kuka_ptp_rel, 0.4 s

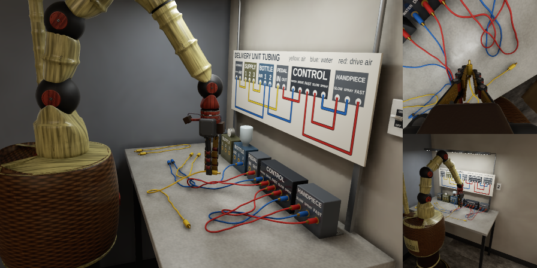R joints 15 10 32 106 -2 31 23, 498 -132 124, 1 -3 -100, -59 -81 1, 13. Torso joints 257. Base. Camera 128 -1084 516, 32 91 -26, 94 -33 2

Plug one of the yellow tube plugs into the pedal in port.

PTP_REL {A1 -8.54, A2 5.73, A3 -2.24, A4 -7.60, A5 0.82, A6 3.55, A7 -10.75}
GRIP(0.4)
